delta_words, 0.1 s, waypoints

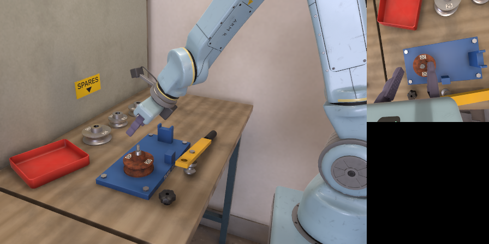R -93 302 642, -56 81 20, 34 0 94, 52. Base. Camera 446, 2 42 91, 100 -4 0

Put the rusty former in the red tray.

R right 0 tipaway 0 B500500500
